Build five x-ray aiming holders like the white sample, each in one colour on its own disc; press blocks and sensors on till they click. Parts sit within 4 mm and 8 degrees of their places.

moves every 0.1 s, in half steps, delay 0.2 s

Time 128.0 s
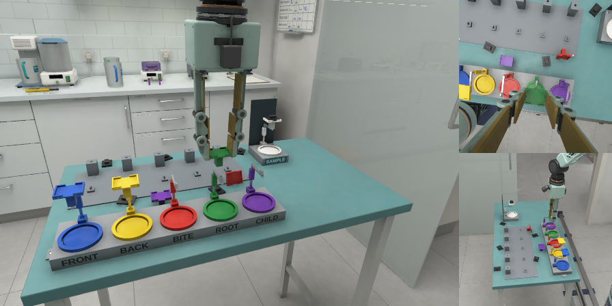C524 R496559390498600502594501534046e444396318

hold
R503506489
R508512479
R510514475
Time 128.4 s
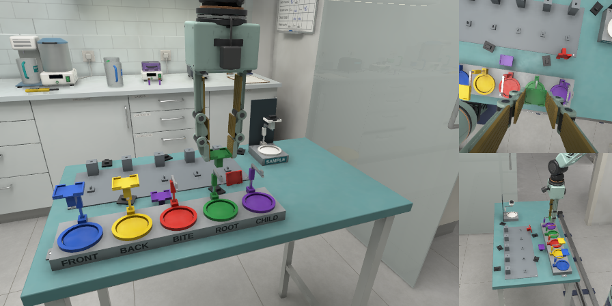C524 R496559390499600502594501534046e444396318

R507510480
R505508487
R503506494
R501508499
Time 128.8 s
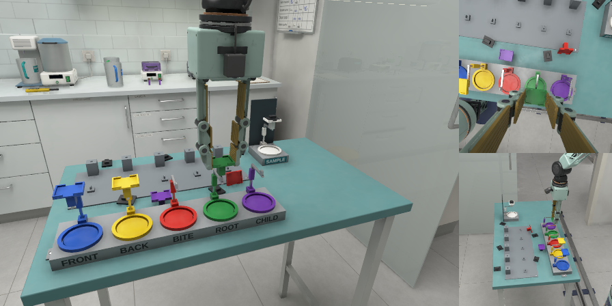C524 R498562386498600502594501534046e445396317

R500510500
R499510501
R499510501
hold
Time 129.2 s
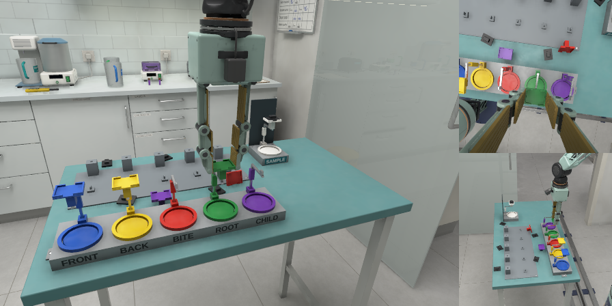C524 R498564385498600502594501534046e446397318

hold
hold
hold
R500512500
R500522500
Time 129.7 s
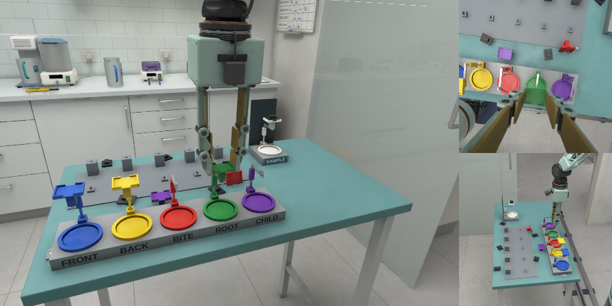C524 R498565385499600502594501534046e447397318

R500526500
R499532501
R499534501
R499532501
